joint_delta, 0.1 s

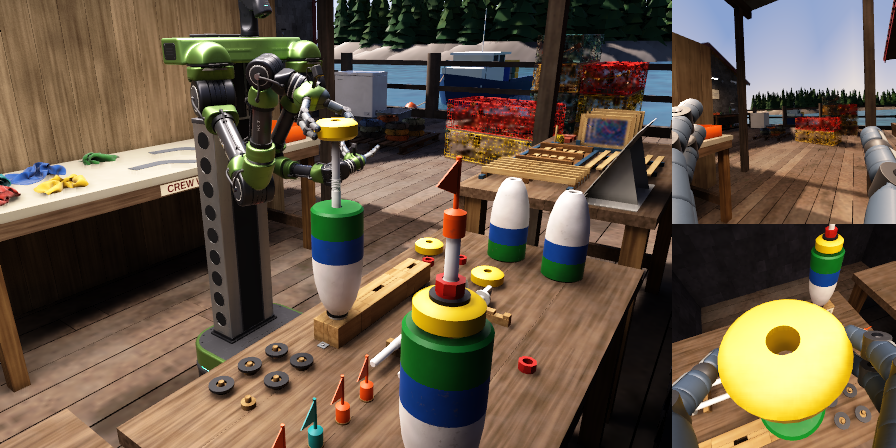R joints 22 49 115 45 -103 99, 691 -375 539, 81 -25 -53, -29 -96 1, 93, tips 0 -55 145, 12 54 147, -12 55 147. L joints 0 -42 135 -102 -74 160, 178 440 312, -39 84 38, 88 46 -12, 126, tips 0 75 145, 12 -74 147, -12 -74 147. Torso joints 518. Base. Camera 1413 -1288 726, -58 74 -34, 79 62 -1

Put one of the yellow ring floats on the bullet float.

R501477509499508491485t500518500i500486500m500484501
